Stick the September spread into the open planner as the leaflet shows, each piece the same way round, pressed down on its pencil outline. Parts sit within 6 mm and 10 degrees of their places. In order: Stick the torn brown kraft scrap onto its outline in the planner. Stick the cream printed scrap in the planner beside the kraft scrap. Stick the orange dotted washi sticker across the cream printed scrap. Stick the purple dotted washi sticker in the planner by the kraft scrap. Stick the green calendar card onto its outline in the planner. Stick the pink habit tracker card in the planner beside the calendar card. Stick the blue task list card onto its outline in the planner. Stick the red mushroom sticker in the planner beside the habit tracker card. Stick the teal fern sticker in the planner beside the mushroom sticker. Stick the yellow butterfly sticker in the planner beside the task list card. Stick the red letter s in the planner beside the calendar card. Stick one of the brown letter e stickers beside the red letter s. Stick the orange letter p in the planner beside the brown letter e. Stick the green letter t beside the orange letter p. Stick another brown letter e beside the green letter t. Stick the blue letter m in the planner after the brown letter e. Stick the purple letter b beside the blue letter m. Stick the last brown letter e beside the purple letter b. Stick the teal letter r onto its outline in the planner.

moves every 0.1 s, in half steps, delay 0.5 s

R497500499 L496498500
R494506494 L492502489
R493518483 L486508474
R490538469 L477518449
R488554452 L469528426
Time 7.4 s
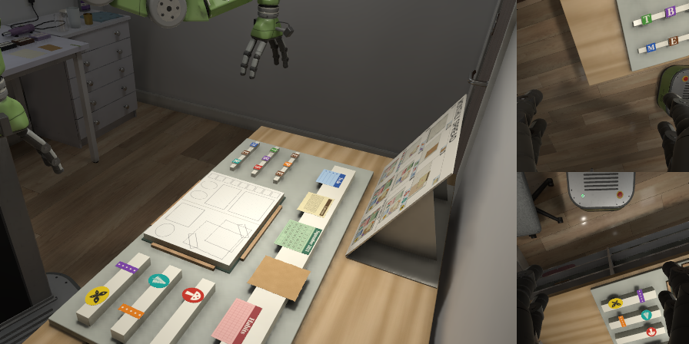C532 R399610409500600500568500573126t518426647i518574647m482574647r482426647e328575421 L511610571500600500432500427126t518574647i518426647m482426647r482574647e444560534

R484562438 L463536411
R482564430 L460540406
R481554424 L459540404
R479542416 L460540406
R476528410 L462538405
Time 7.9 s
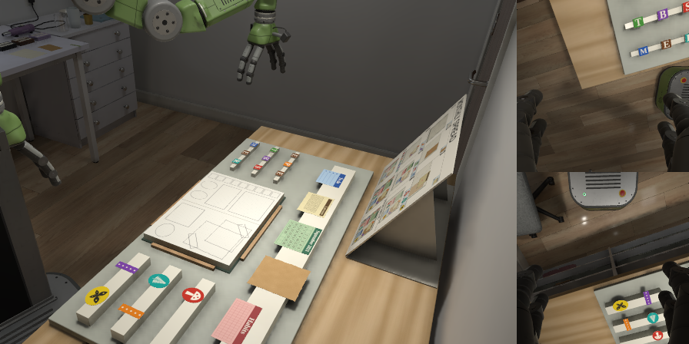C532 R398616404499600500568500573126t518426647i518574647m482574647r482426647e327578420 L508613563500600500432500427126t518574647i518426647m482426647r482574647e442568531

R477516408 L461536403
R479506407 L461530403
R477502408 L460522401
R481500424 L459514399
R485500447 L457508400
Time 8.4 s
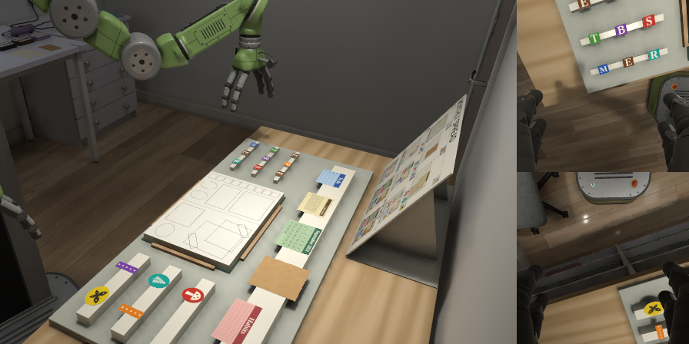C532 R395629386499600501568500573126t518426647i518574647m482574647r482426647e327588416 L500623541501600501432501427126t518574647i518426647m482426647r482574647e431588517

R490498469 L457504400
L459502399
L459500399
L459500399
L461500398
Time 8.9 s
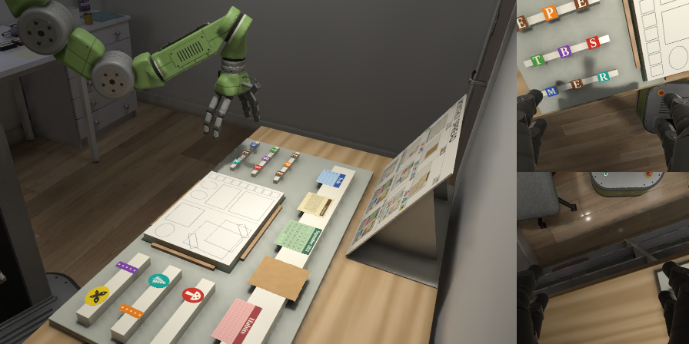C532 R389632361500600501568500573126t518426647i518574647m482574647r482426647e330588407 L489630512500600501432501427126t518574647i518426647m482426647r482574647e419596503

L461500398
L459500399
L462500405
L474500436498502501500
L488500474
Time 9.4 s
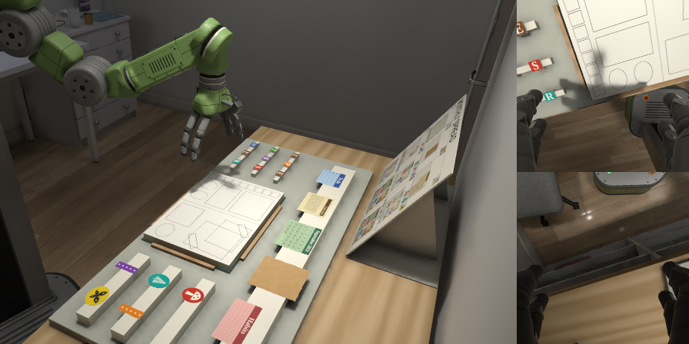C532 R389632358500600500568500573126t518426647i518574647m482574647r482426647e331587406 L478631484500600501432501427126t518574647i518426647m482426647r482574647e408596494

hold
hold
hold
hold
L496498502
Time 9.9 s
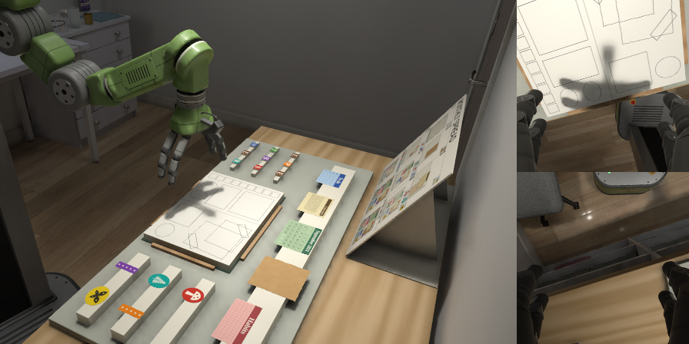C532 R389632358500600500568500573126t518426647i518574647m482574647r482426647e331587406 L470631462500600501431501427126t518574647i518426647m482426647r482574647e403597487

R496498500 L496496502
L496496502
hold
hold
hold
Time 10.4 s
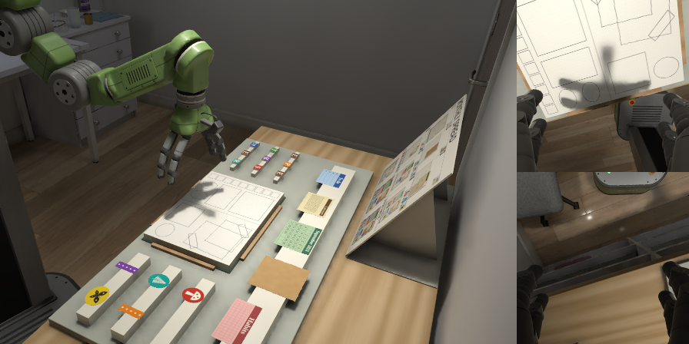C532 R389632358500600500568500573126t518426647i518574647m482574647r482426647e331587406 L470632462500600500431500427126t518574647i518426647m482426647r482574647e403597487

B502503503
B508512511
B516523522
B524534532
B529543541
B532549546
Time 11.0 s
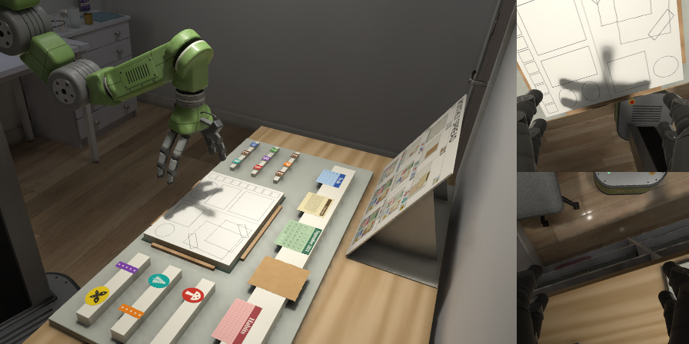C532 R388632358500600500568500573126t518426647i518574647m482574647r482426647e330587406 L470631462500600500431500427126t518574647i518426647m482426647r482574647e403596487

B534552549
B534551548
B531548546
B527541540
B522532532
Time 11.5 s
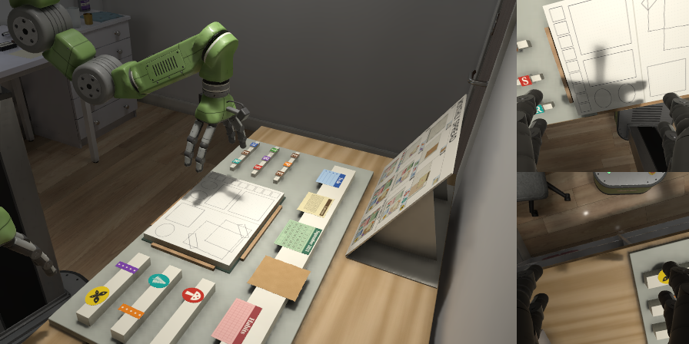C532 R414632368500600500561500579126t518426647i518574647m482574647r482426647e353587410 L486631479500600500438500421126t518574647i518426647m482426647r482574647e418596498

B515522521
B507510510
hold
hold
hold
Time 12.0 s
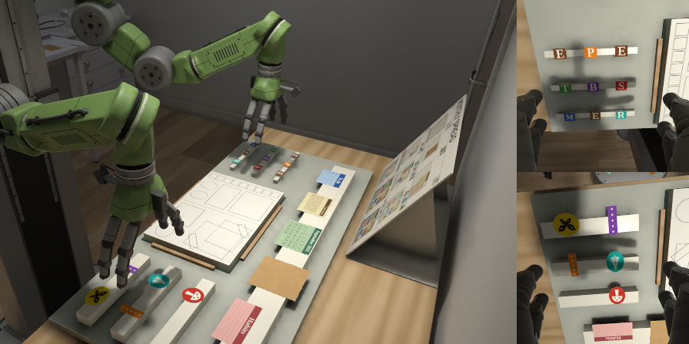C532 R462632394499600500547501588126t518426647i518574647m482574647r482426647e393587425 L514632516499600500453499412126t518574647i518426647m482426647r482574647e441596521

hold
hold
hold
hold
hold
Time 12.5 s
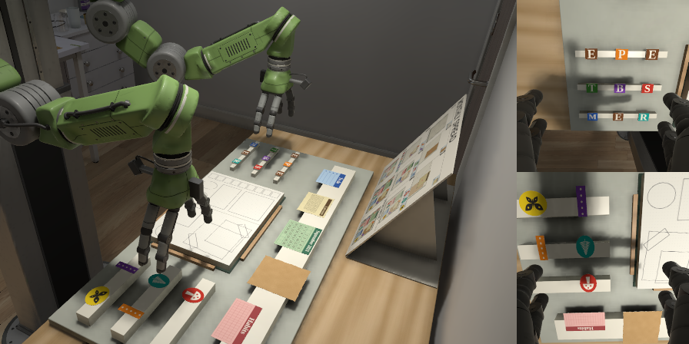C532 R471632400500600500543500590126t518426647i518574647m482574647r482426647e401587429 L518631524500600500456500410126t518574647i518426647m482426647r482574647e446596527

hold
hold
R498506501e504506498 L497506499e502506499
R500518500e502518499 L500518500e502518499
R500526500e502526499 L501526502e503526501
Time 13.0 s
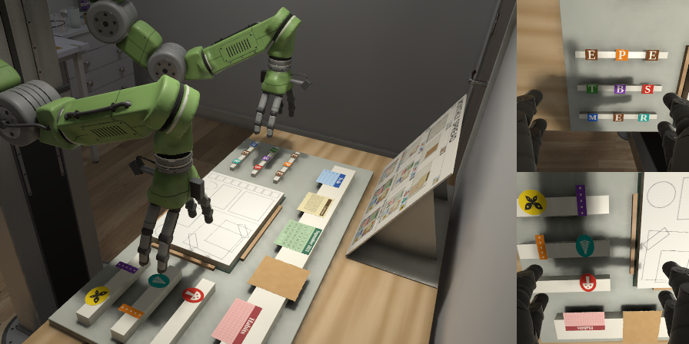C532 R472632400500600500543500590126t518426647i518574647m482574647r482426647e402587428 L519631524499600500456500410126t518574647i518426647m482426647r482574647e446596527

R498520501e502522499 L500518500e503522501
L497506499
hold
R497498499
hold
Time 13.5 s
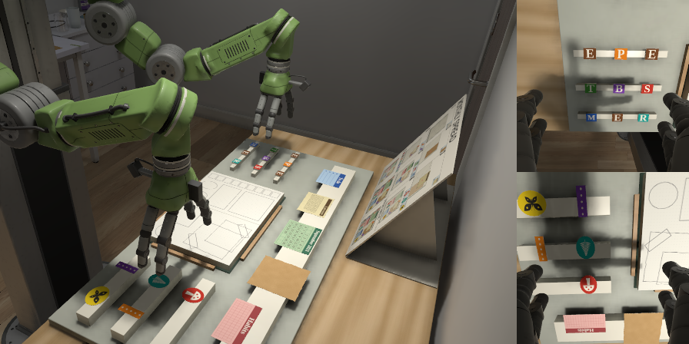C532 R471634400500600500543500590126t518426647i518574647m482574647r482426647e402589428 L518633524500600500456500410126t518574647i518426647m482426647r482574647e446598527

hold
R503500501498496501500t500504500i500496500m500496500r500504500 L499500498500506500500t500495500i500505500m500505500r500495500
R505500502496488502500t500510500i500490500m500490500r500510500 L500500496498516501500t500490500i500510500m500510500r500490500
R511502503492480502500t500512500i500488500m500488500r500512500 L501500490496526502500t500488500i500512500m500512500r500488500
R518502504490476503500t500510500i500489500m500489500r500511500 L502500487496532502500t500490500i500511500m500511500r500489500
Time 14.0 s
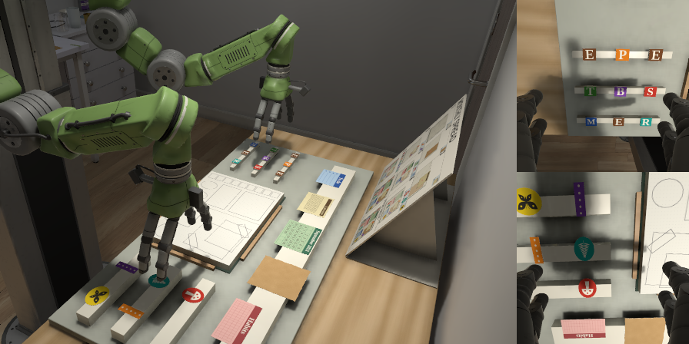C532 R471636400500600500543500590126t518426647i518574647m482574647r482426647e402592428 L518636524500600500456500410126t518574647i518426647m482426647r482574647e446601527

R522504506490472503500t500507500i500489500m500489500r500511500 L503500485496536502500t500493500i500511500m500511500r500489500
R523504505489470501500t500506500i500489500m500489500r500511500 L502500483496538502500t500495500i500511500m500511500r500489500
R523504505488468502500t500505500i500489500m500489500r500511500 L502500483496538505500t500495500i500511500m500511500r500489500
R522504506488468502500t500506500i500489500m500489500r500511500 L502500483496538505500t500494500i500511500m500511500r500489500
R522504506488470500500t500507500i500489500m500489500r500511500 L505500484497538504500t500493500i500511500m500511500r500489500
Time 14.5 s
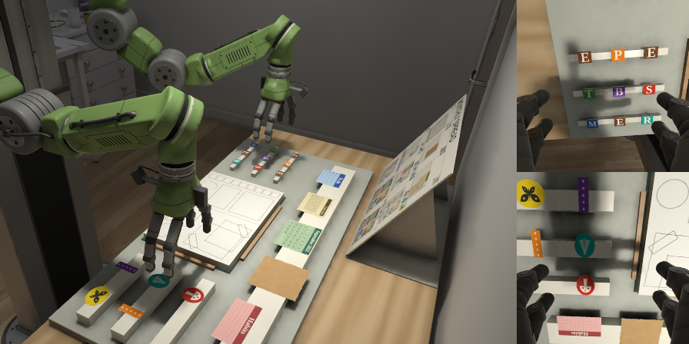C532 R472637400499600498538502593118t518433647i518567647m482567647r482433647e403591429 L519636523499600499449499414118t518567647i518433647m482433647r482567647e447600527

R522502506487470498500t500508500i500489500m500489500r500511500e505504504 L503500485497538504500t500492500i500511500m500511500r500489500e512482493
R522502506487468498500t500509500i500489500m500489500r500511500 L502500483497538504500t500491500i500512500m500512500r500488500
R521504505487468498500t500509500i500488500m500488500r500512500 L502500483497538504500t500491500i500512500m500512500r500488500
R521504505489470497500t500509500i500488500m500488500r500512500 L502500483497538504500t500491500i500512500m500512500r500488500
R523504504489470497500t500508500i500487500m500487500r500513500 L505500484497538504500t500491500i500512500m500512500r500488500
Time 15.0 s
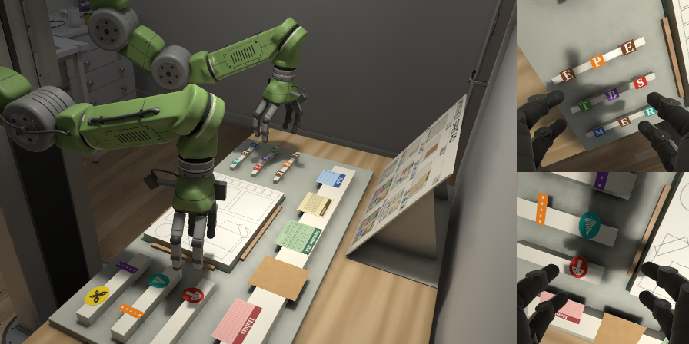C532 R479638402498599486508514599087t518445647i518549647m482549647r482451647e407591430 L520636518495600496421493439088t518555647i518451647m482451647r482549647e450597526

R523504505488468495500t500511500i500487500m500487500r500513500 L504500482497538504500t500489500i500513500m500513500r500487500
R521504505488468495500t500512500i500494500m500494500r500506500 L502500483500538504500t500488500i500506500m500506500r500494500
R519504506488470495500t500513499i500494499m500494499r500506499 L502500483500538504500t500487500i500506500m500506500r500494500
R521504505490470494500t500513499 L502500483500538504500t500487500
R521504505490470494500t500507498i500486496m500486496r500514496 L502500483500538504500t500493498i500514496m500514496r500486496
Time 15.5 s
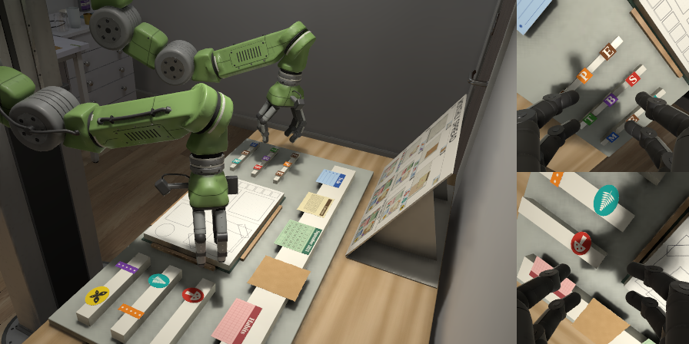C532 R486639403505597476480525595058t518458647i518533647m482533647r482467647e408592433 L521637514489599497405489471058t518542647i518468647m482468647r482532647e453593524

R521504505489468492500t500501500i500499500m500499500r500501500 L504500482500538504500t500498500i500501500m500501500r500499500
R521504505491468491500t500501500i500499500m500499500r500501500 L504500482500538504500t500498500i500499500m500499500r500501500
R518506504491468491500t500512497i500488495m500488495r500512495 L502500483502538504500
R520504503492470489500t500501501i500503501m500503501r500497501 L502500483502536504500
R520502503492470489500t500502500i500498500m500498500r500502500 L501500481502536504500
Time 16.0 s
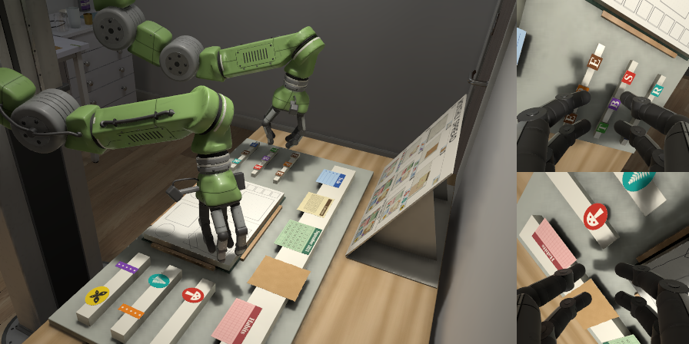C532 R492640404515594469458534584031t518474647i518521647m482521647r482479647e407594435 L522638510485599501401485502031t518526647i518479647m482479647r482521647e457589521

R520502503492470490500t500495502i500509503m500509503r500491503 L502500483502538504500
R520504503492468490500 L502502483502538504500
R520504503494470489500i500505501m500505501r500495501 L502502483502538504500
R518504504494472489500 L501500481504538503500
R513502502495478491500 L502500483504538503500
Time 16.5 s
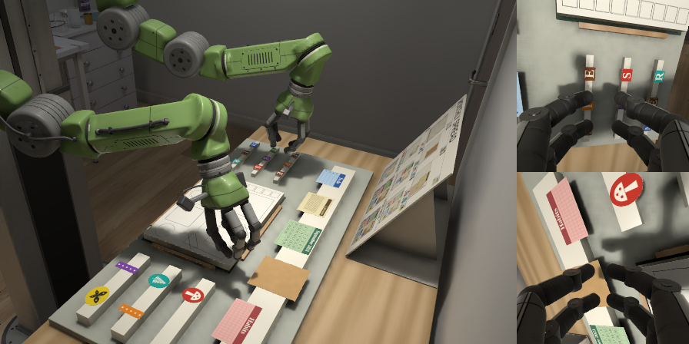C532 R500642405532589468437546563008t518485645i518510643m482510643r482490643e403597436 L524638505482598508410480540022t518519647i518481646m482481646r482519646e461586518

R507500501496486493500 L501500481504538503500
R503500501 L502500483504538503500
L501500481504538503500
R498500501502498499500 L502500483504538503500
R497500499 L502500483505538502500
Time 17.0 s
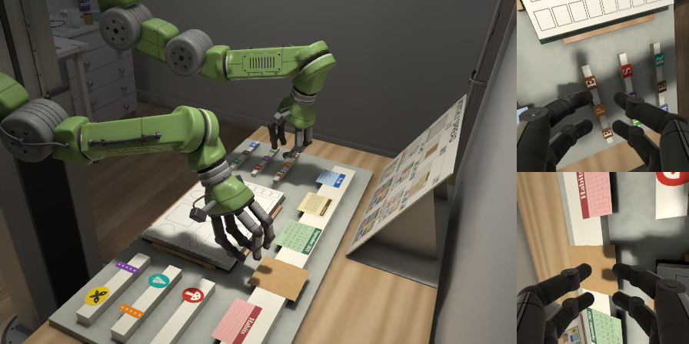C532 R506643407548584473427555541022t518481646i518519646m482519646r482481646e400600435 L525639500483597517431475568022t518519647i518481646m482481646r482519646e463583514

R497498499500500500500 L502500483504538500500
L502500483504538500500
L500502484504538500500
L500502484504538500500
L500500484504538500500
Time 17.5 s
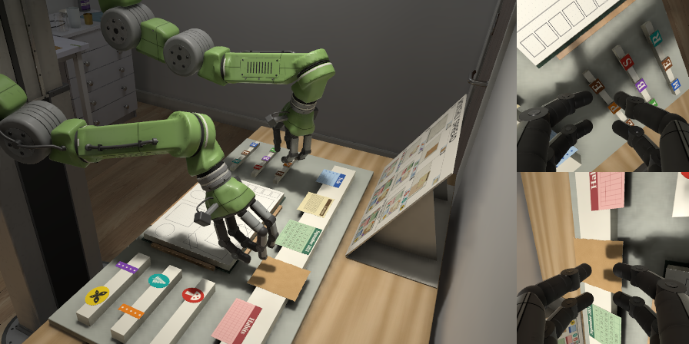C532 R508643407552582475426558535022t518481646i518519646m482519646r482481646e399600435 L526639496487596525456472585022t518519647i518481646m482481646r482519646e463582509

L500500484504538500500
L500502484504538500500
L502502483506538499500
L500500484505538497500
L500500484504538498500
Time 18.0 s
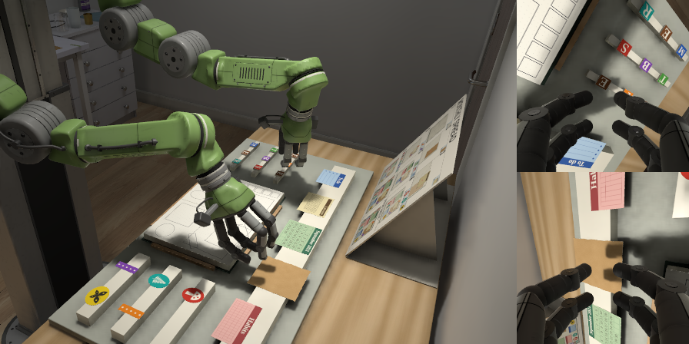C532 R508643407552582476426557535022t518481646i518519646m482519646r482481646e399600435 L528640491497594533492467594022t518519647i518481646m482481646r482519646e461582506

L500500484504538498500
L500502484505538497500
L500502484505538497500
L501502486504538498500
L501500486503538496500
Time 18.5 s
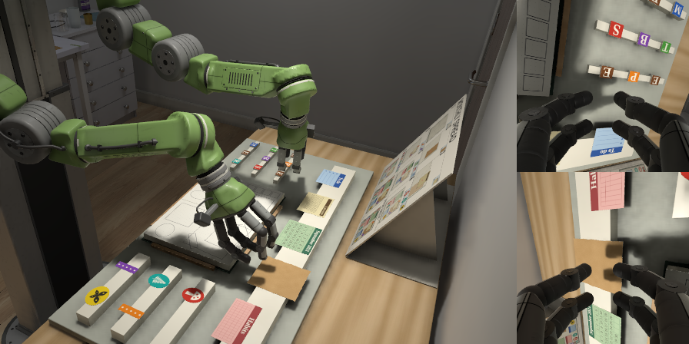C532 R508643407552582476426557535022t518481646i518519646m482519646r482481646e399600435 L529641487510593537525462589022t518519647i518481646m482481646r482519646e456584504

L501500486503538496500
L501502486504538495500
L500502484503538496500
L500502484502538495500
L501500486502538495500
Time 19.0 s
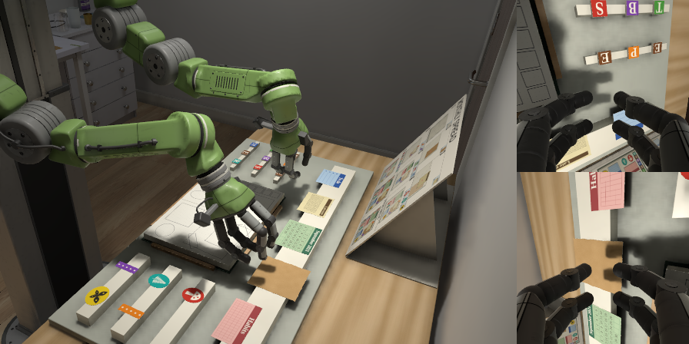C532 R508643407552582476426557535022t518481646i518519646m482519646r482481646e399600435 L530641483523591535551458575022t518519647i518481646m482481646r482519646e451587505

L502502487502538495500
L502502487502538495500
L501502486502540495500
L501500486502540495500
L502502487500538496500
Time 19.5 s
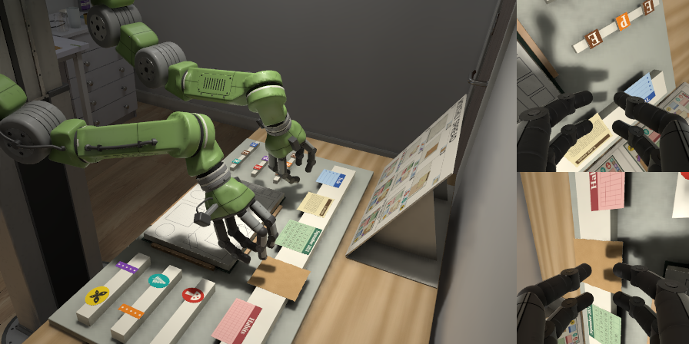C532 R508643407552582476426557535022t518481646i518519646m482519646r482481646e399600435 L532642478538589525574454548022t518519647i518481646m482481646r482519646e445590508

L502502487500538496500
L501500486499538494500
L502500487499538494500
L502502487499538494500
L504502486499538494500
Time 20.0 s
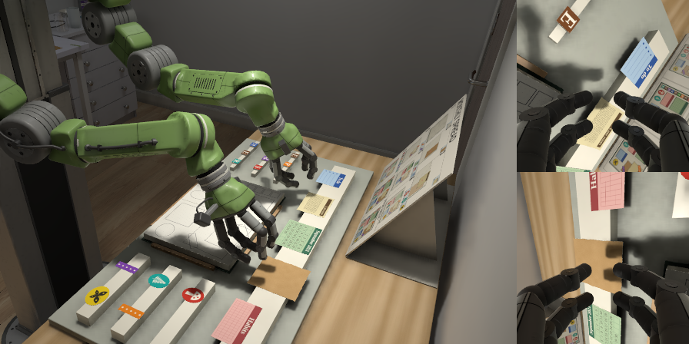C532 R508643407552582476426557535022t518481646i518519646m482519646r482481646e399600435 L533643473549586511585450518022t518519647i518481646m482481646r482519646e440593512

L502502487497538495500
L502500487497536495500
L501500490498528496500
L502500495499520498500
L501498497499510498500
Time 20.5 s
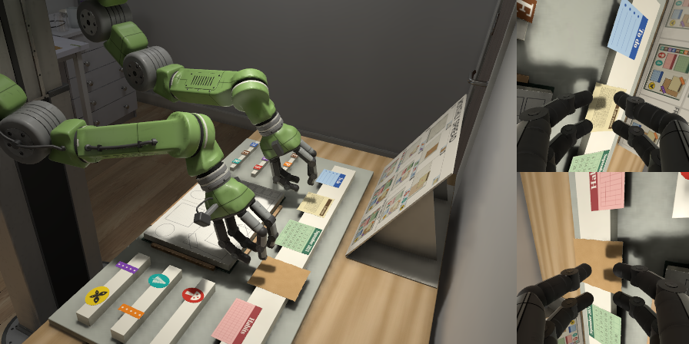C532 R508643407552582476426557535022t518481646i518519646m482519646r482481646e399600435 L534643469554584493583446488022t518519647i518481646m482481646r482519646e436595516

hold
hold
R496514500
R496528500
R496536502500498500500
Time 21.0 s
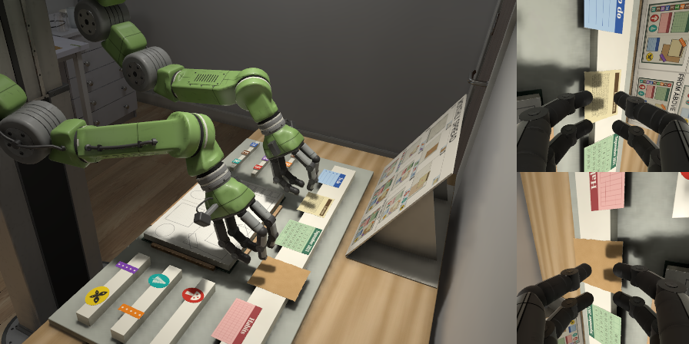C532 R508643407552582476426557535022t518481646i518519646m482519646r482481646e399600435 L535644466552582478575443467022t518519647i518481646m482481646r482519646e435596518

R500534500
R502530499
R505522497
R509514495
R511508494
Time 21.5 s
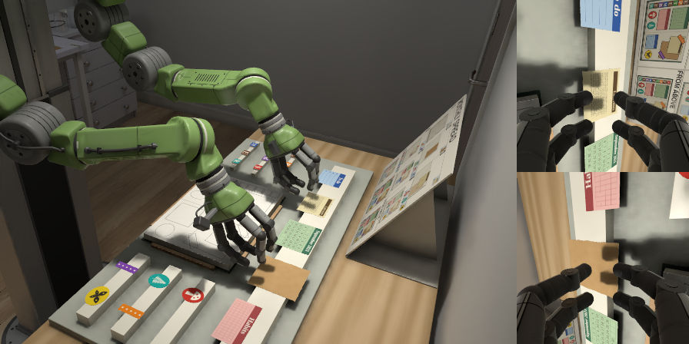C532 R507647407552582476426557535022t518481646i518519646m482519646r482481646e399601435 L535644465552582476574443465022t518519647i518481646m482481646r482519646e435597518

R512502493
R511500494
R505498497
hold
R497498499
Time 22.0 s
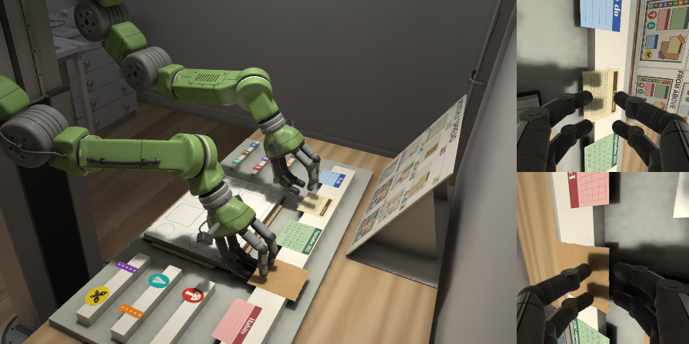C532 R509654406552582476425557534022t518481646i518519646m482519646r482481646e400602435 L535644465552582476574443465022t518519647i518481646m482481646r482519646e435597518

hold
R497498499501500502500t500503500i500498500m500498500r500502500
R502494499503500510500t500505500i500496500m500496500r500504500
R504488498507500517500
R507484496512500526500t500505500i500496500m500496500r500504500
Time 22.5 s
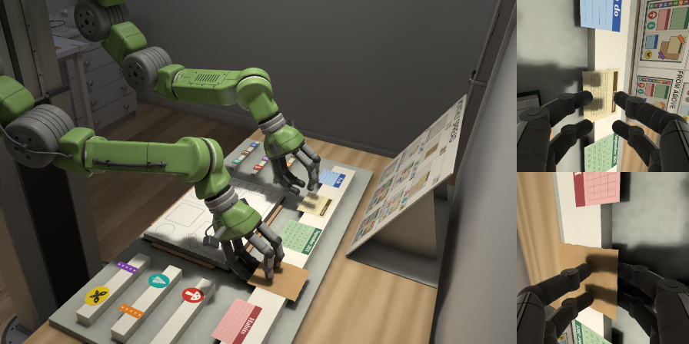C532 R511655405552582476426557534022t518481646i518519646m482519646r482481646e402602434 L535644465552582476574443465022t518519647i518481646m482481646r482519646e435597518

R509486495515500531500t500505500i500496500m500496500r500504500
R513486495515500533500t500505500i500496500m500496500r500504500
R515490494515500533500t500505500i500495500m500495500r500504500
R511492494515500531500t500505500i500495500m500495500r500504500
R504494498513500527500t500505500i500499500m500499500r500504500
R502494499509500516500t500504500i500500499m500500499r500505500
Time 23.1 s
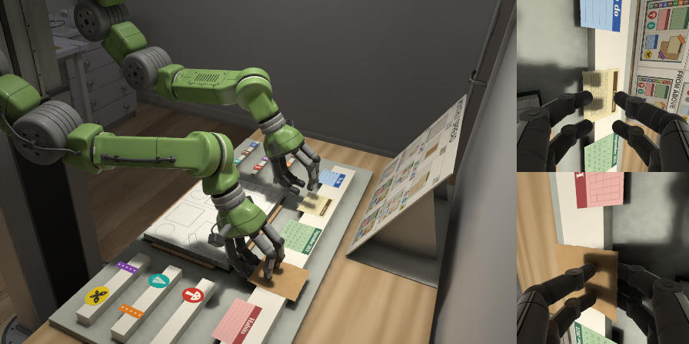C532 R512653404542589480420547537014t518486646i518515646m482515646r482485646e409598432 L535644465552582476574443465022t518519647i518481646m482481646r482519646e435597518

Rr500505500
Ri500501500m500501500r500505500
Rt500503498i500493498m500494498r500504498
R497494499t500507496i500487495m500487495r500509495
R497490499t500511494i500482492m500482492r500513492
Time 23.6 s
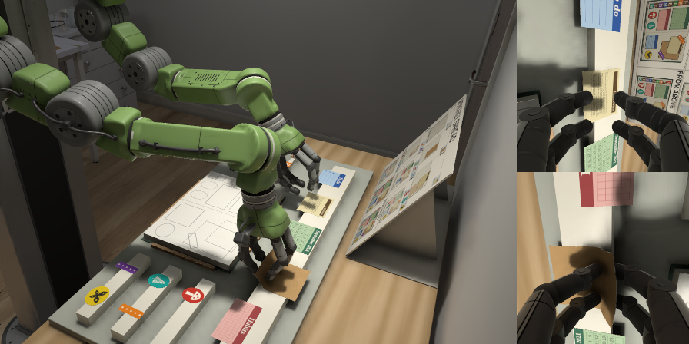C532 R514652404515599493410517541002t518494647i518512647m482512647r482490646e429584426 L535644465552582476574443465022t518519647i518481646m482481646r482519646e435597518

R498486501t500510495i500485493m500486494
R498482501i500486494m500488495
R504468498499500498500
R507452496497500495500
R504432498496500493500
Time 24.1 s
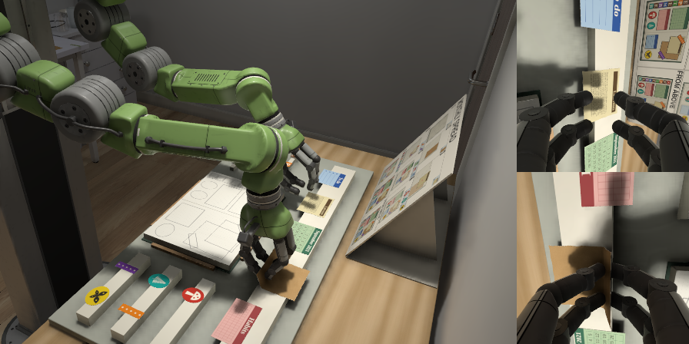C532 R514651403513599494410514541000t518497646i518510646m482509646r482496646e431582426 L535644465552582476574443465022t518519647i518481646m482481646r482519646e435597518

R494426506496502493500
R477440520
R457464535500502500500
R437486552502504504500
R425500566504506507500
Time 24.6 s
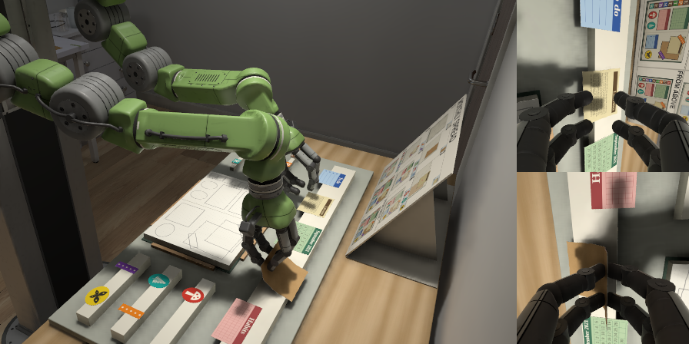C532 R515644403515599493410516541000t518497645i518509646m482508645r482496645e431581426 L536644465552582476574443465022t518519647i518481646m482481646r482519646e435597518

R418508575504506507500
R417510573502506508500
R430518559504506511500
R450526541509504516500
R470534525511502519500
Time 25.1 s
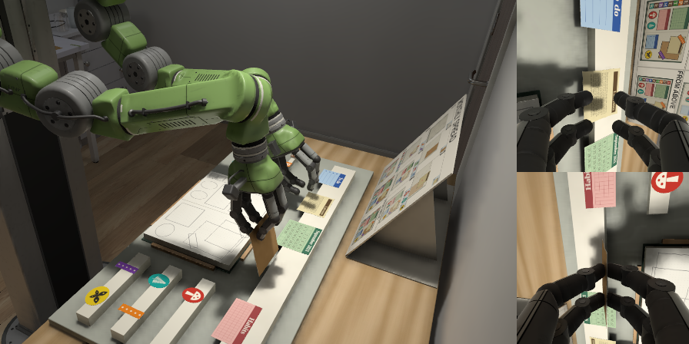C532 R510631408518598491412520542000t518497645i518509646m482508645r482496645e421583430 L535644465552582476574443465022t518519647i518481646m482481646r482519646e435597518

R483540511511500521500
R489536504511500521500
R491526505512500518500m500487494r500510495
R489518506511500517500
R489516504510500515500
